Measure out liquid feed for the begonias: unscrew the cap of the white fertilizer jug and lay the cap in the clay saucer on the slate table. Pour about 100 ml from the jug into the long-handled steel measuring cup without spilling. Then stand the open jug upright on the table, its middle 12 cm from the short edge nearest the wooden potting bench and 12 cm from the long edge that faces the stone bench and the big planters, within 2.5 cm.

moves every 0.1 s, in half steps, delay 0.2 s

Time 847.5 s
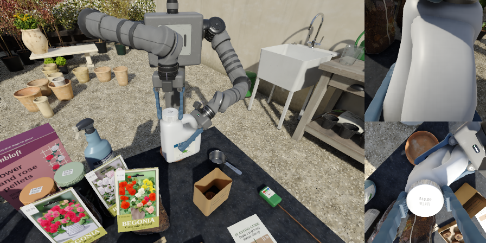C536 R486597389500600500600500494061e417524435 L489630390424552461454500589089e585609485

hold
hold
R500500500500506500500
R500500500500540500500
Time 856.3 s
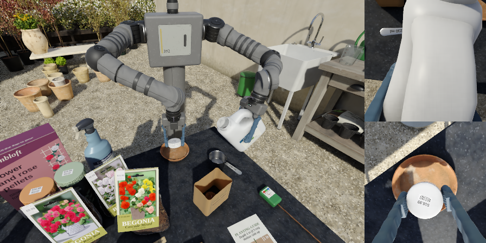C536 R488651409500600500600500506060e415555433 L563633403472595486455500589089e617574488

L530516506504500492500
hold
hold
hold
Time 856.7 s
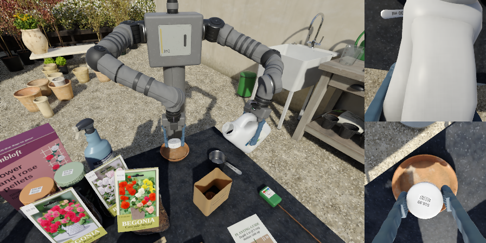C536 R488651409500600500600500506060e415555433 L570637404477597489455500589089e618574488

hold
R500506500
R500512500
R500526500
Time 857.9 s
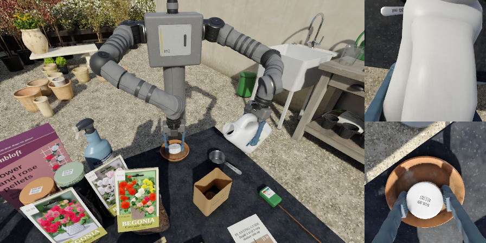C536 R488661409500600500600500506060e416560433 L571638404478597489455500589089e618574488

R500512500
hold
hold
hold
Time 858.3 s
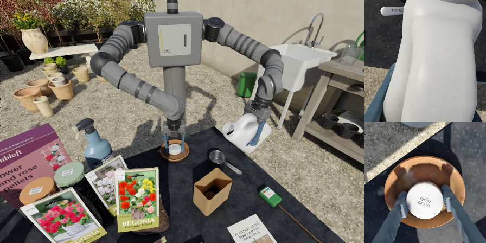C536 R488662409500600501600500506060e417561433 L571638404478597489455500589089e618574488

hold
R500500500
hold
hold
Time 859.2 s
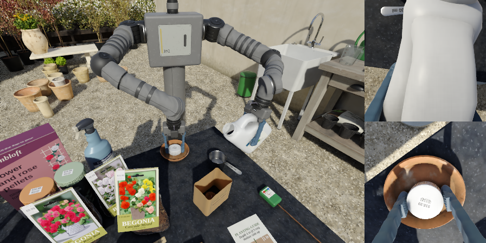C536 R488662408500600500600500506060e417561434 L571638404478597489455500589089e618574488

hold
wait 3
R499496503 L501496502501500497500
R499488503 L503496501
R499472503 L503496501502500495500
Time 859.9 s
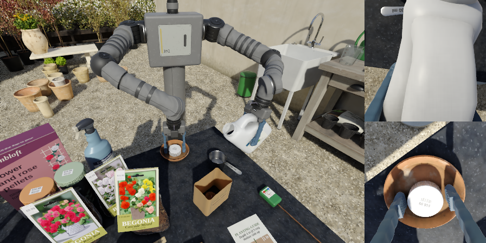C536 R488662408500600500600500506074e417561433 L571638404478597489455500589089e618574488

R499452498 L504496500502500495500
R499430492501498497500 L505496502504500492500
R499412485500496496500 L505496502505500490500
R497396474502494493500 L506496504507500489500
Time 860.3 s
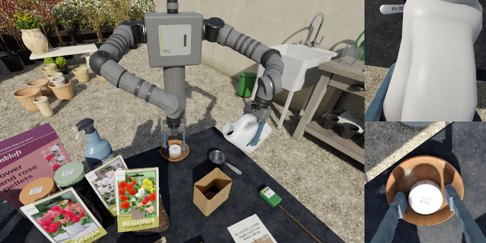C536 R488660409500600500600500506074e416559433 L571638405480597490455500589089e617573487

R496388465502490493500 L508498505508500486500
R497384458503488490500 L510498505507500485500
R496380455503488490500 L508500505507500485500
R496380450504488488500 L508500504507500485500
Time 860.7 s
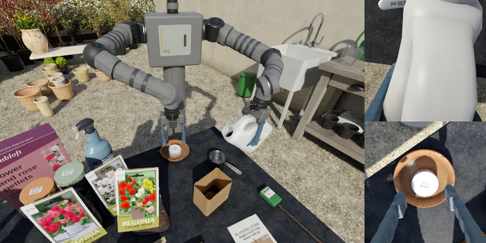C536 R488644405503600500600497509074e413551433 L572639405486599493455500589089e616572485

R496380450504488488500 L506500504509498484500
R497388452504488488500 L507498502507500485500
R497400458503488490500 L505498502508500486500
R497422469502490493500 L504498500504500488500
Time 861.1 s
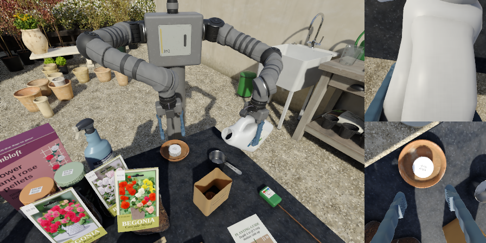C536 R487629399508600502599492515074e409541434 L573639406493600497455500589089e614570482

R498442477 L503498503505500492500
L503498501504500492500
R500482494
L500496500
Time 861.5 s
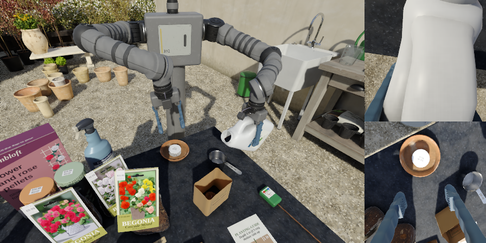C536 R487614393513599504597487520074e409535434 L574640406501600500455500589089e612568479

hold
R500500500
hold
hold
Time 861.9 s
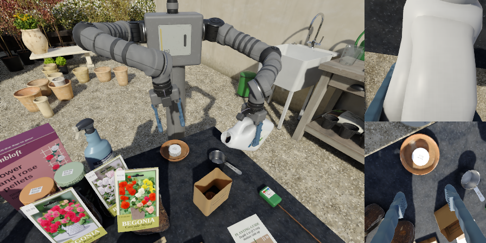C536 R487611392513599504597486521074e409534434 L574640406503600502455500589089e611568478

hold
hold
hold
hold
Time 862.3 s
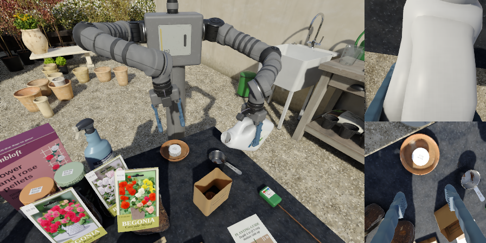C536 R487611392513599504597486521074e409534434 L574640406503600502455500589089e611568478

hold
hold
hold
hold
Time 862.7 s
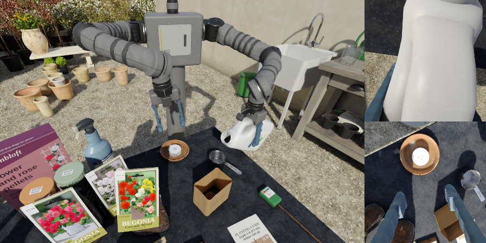C536 R487611392513599504597486521074e409534434 L574640406503600502455500589089e611568478

hold
hold
hold
hold
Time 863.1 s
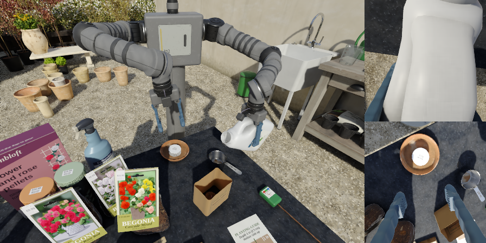C536 R487611392513599504597486521074e409534434 L574640406503600502455500589089e611568478

L500494500
hold
hold
hold
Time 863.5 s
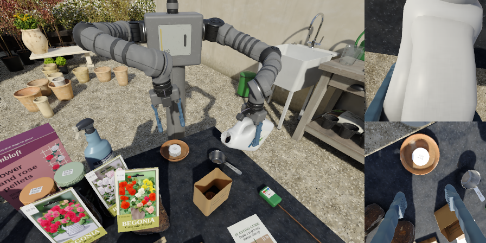C536 R487611392513599504597486521074e409534434 L574640406504600502455500589089e611568478

hold
hold
hold
hold
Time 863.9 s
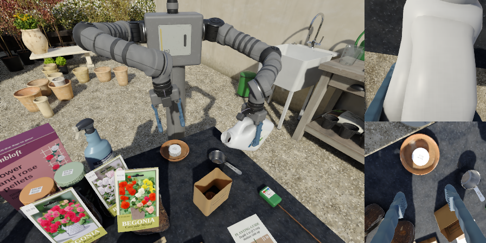C536 R487611392513599504597486521074e409534434 L574640406503600502455500589089e611568478

hold
hold
hold
hold
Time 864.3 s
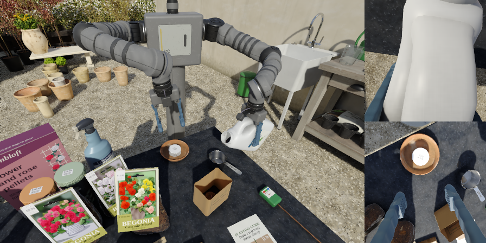C536 R487611392513599504597486521074e409534434 L574640406503600502455500589089e611568478

hold
hold
hold
hold
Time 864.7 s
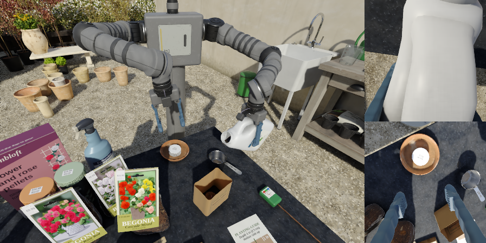C536 R487611392513599504597486521074e409534434 L574640406503600502455500589089e611568478

hold
hold
hold
hold
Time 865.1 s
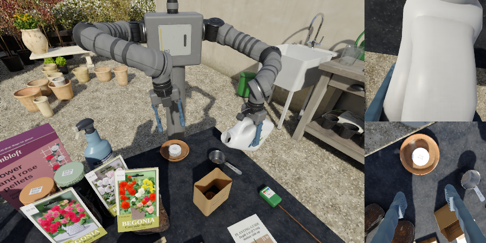C536 R487611392513599504597486521074e409534434 L574640406503600502455500589089e611568478

hold
hold
hold
hold
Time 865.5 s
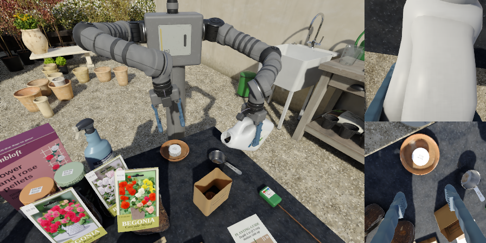C536 R487611392513599504597486521074e409534434 L574640406503600502455500589089e611568478

hold
hold
hold
hold
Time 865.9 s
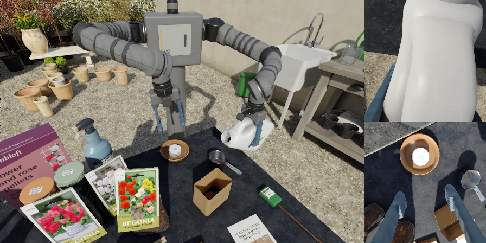C536 R487611392513599504597486521074e409534434 L574640406503600502455500589089e611568478

hold
hold
hold
hold
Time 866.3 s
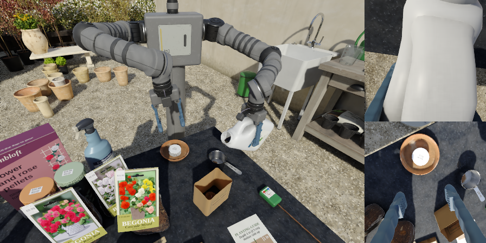C536 R487611392513599504597486521074e409534434 L574640406503600502455500589089e611568478

hold
hold
hold
hold
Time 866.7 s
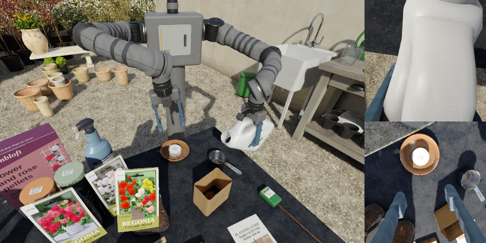C536 R487611392513599504597486521074e409534434 L574640406503600502455500589089e611568478

hold
hold
hold
hold
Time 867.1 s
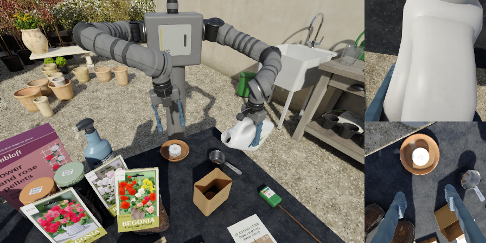C536 R487611392513599504597486521074e409534434 L574640406503600502455500589089e611568478

hold
hold
hold
hold
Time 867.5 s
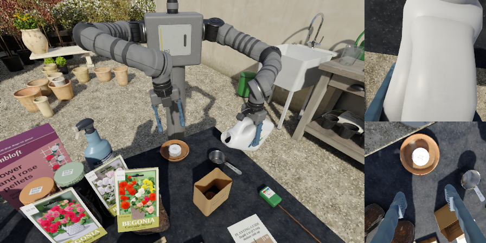C536 R487611392513599504597486521074e409534434 L574640406503600502455500589089e611568478

hold
hold
hold
hold
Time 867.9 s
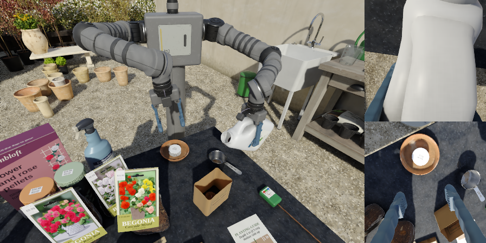C536 R487611392513599504597486521074e409534434 L574640406503600502455500589089e611568478

hold
hold
hold
hold
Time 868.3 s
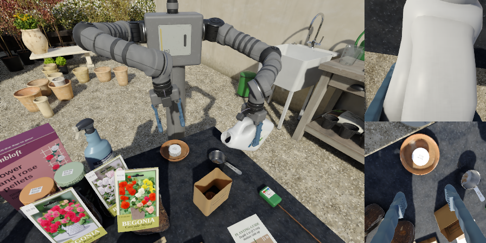C536 R487611392513599504597486521074e409534434 L574640406503600502455500589089e611568478

hold
hold
hold
hold
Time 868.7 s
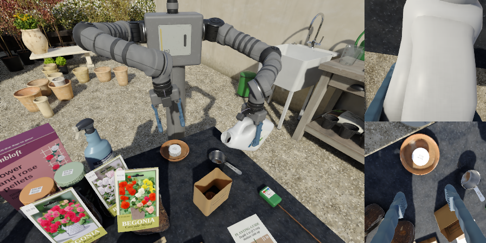C536 R487611392513599504597486521074e409534434 L574640406503600502455500589089e611568478

hold
hold
hold
hold
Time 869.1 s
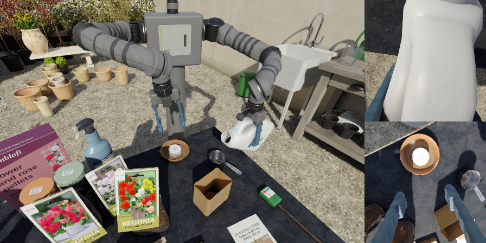C536 R487611392513599504597486521074e409534434 L574640406503600502455500589089e611568478

hold
hold
hold
hold
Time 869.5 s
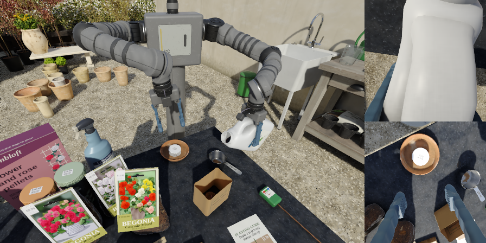C536 R487611392513599504597486521074e409534434 L574640406503600502455500589089e611568478

hold
hold
hold
hold
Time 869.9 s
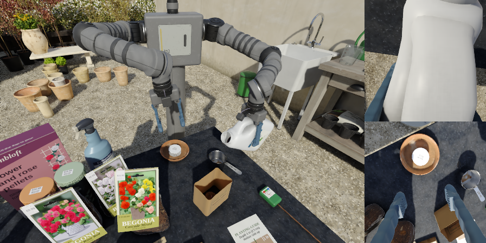C536 R487611392513599504597486521074e409534434 L574640406503600502455500589089e611568478

hold
hold
hold
hold
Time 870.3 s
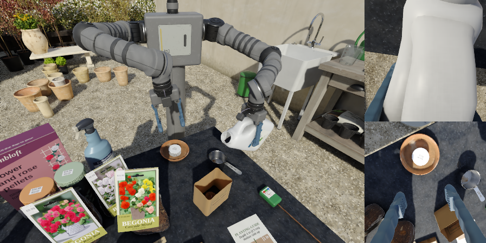C536 R487611392513599504597486521074e409534434 L574640406503600502455500589089e611568478

hold
hold
hold
hold
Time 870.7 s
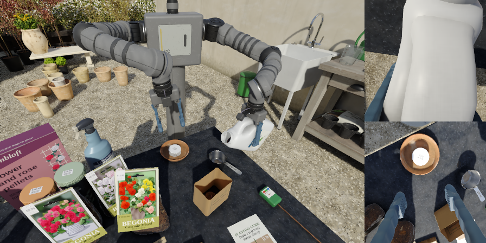C536 R487611392513599504597486521074e409534434 L574640406503600502455500589089e611568478

hold
hold
hold
hold
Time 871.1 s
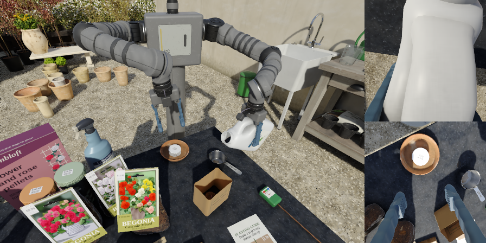C536 R487611392513599504597486521074e409534434 L574640406503600502455500589089e611568478

hold
hold
hold
hold
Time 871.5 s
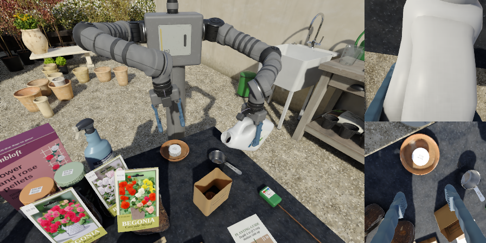C536 R487611392513599504597486521074e409534434 L574640406503600502455500589089e611568478

hold
hold
hold
hold
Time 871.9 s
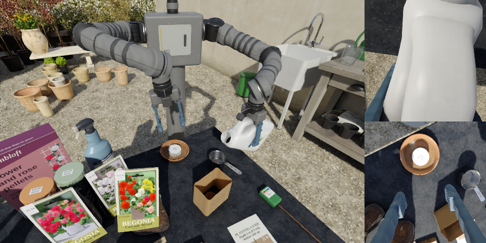C536 R487611392513599504597486521074e409534434 L574640406503600502455500589089e611568478

hold
hold
hold
hold
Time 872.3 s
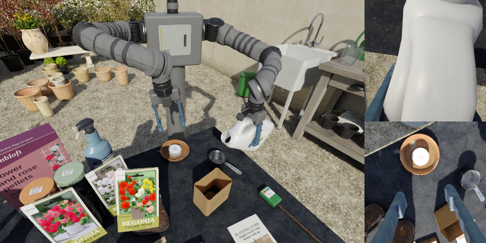C536 R487611392513599504597486521074e409534434 L574640406503600502455500589089e611568478

hold
hold
hold
hold
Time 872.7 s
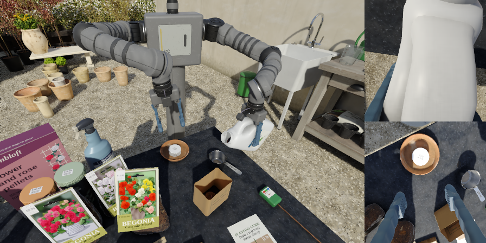C536 R487611392513599504597486521074e409534434 L574640406503600502455500589089e611568478

hold
hold
hold
hold
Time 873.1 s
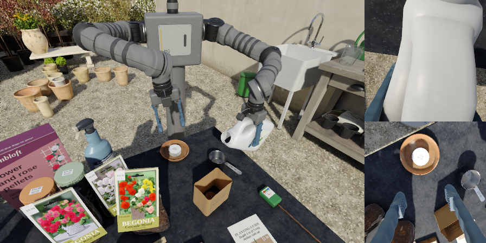C536 R487611392513599504597486521074e409534434 L574640406503600502455500589089e611568478

hold
hold
hold
hold
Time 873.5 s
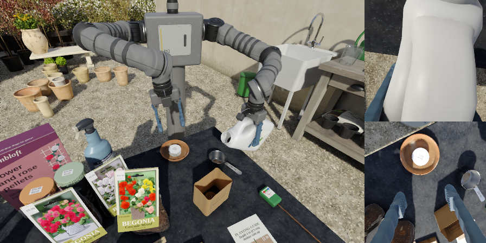C536 R487611392513599504597486521074e409534434 L574640406503600502455500589089e611568478

hold
hold
hold
hold
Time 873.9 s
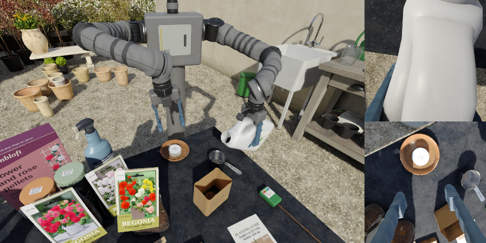C536 R487611392513599504597486521074e409534434 L574640406503600502455500589089e611568478

hold
hold
hold
hold
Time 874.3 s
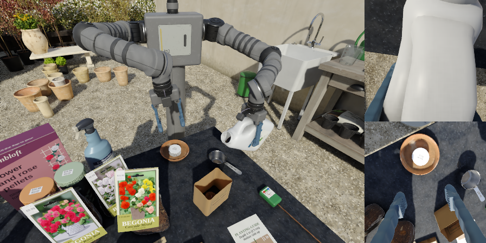C536 R487611392513599504597486521074e409534434 L574640406503600502455500589089e611568478

hold
hold
hold
hold
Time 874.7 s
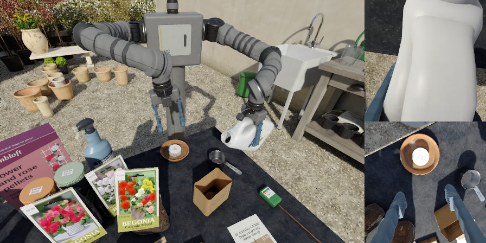C536 R487611392513599504597486521074e409534434 L574640406503600502455500589089e611568478

hold
hold
hold
hold
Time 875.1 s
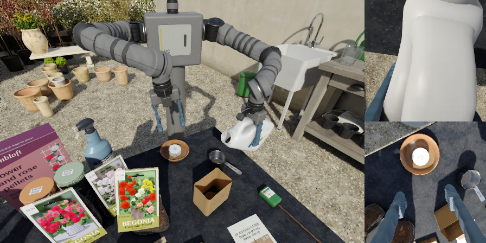C536 R487611392513599504597486521074e409534434 L574640406503600502455500589089e611568478

hold
hold
hold
hold
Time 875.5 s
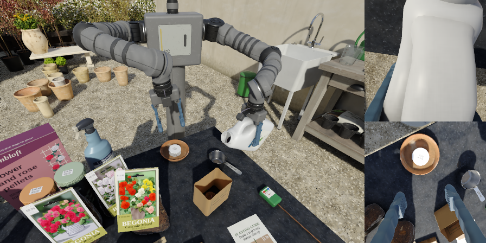C536 R487611392513599504597486521074e409534434 L574640406503600502455500589089e611568478

hold
hold
hold
hold
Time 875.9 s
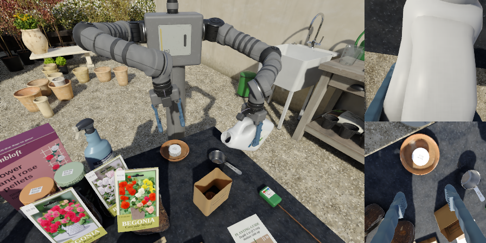C536 R487611392513599504597486521074e409534434 L574640406503600502455500589089e611568478

hold
hold
hold
hold
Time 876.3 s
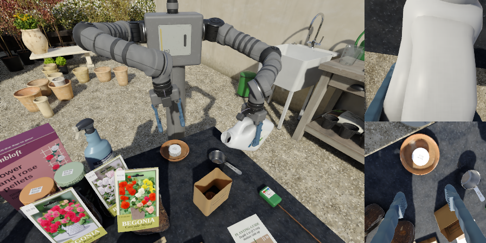C536 R487611392513599504597486521074e409534434 L574640406503600502455500589089e611568478

hold
hold
hold
hold
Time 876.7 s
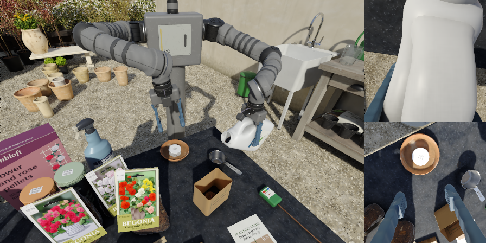C536 R487611392513599504597486521074e409534434 L574640406503600502455500589089e611568478

hold
hold
hold
hold
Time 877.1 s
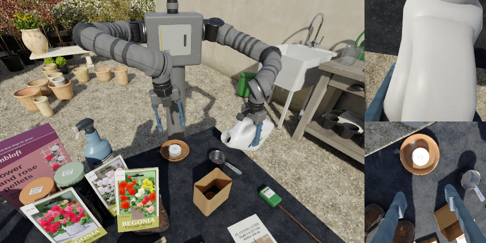C536 R487611392513599504597486521074e409534434 L574640406503600502455500589089e611568478

L500496500501500497500
hold
L500498500
L500498500501500497500
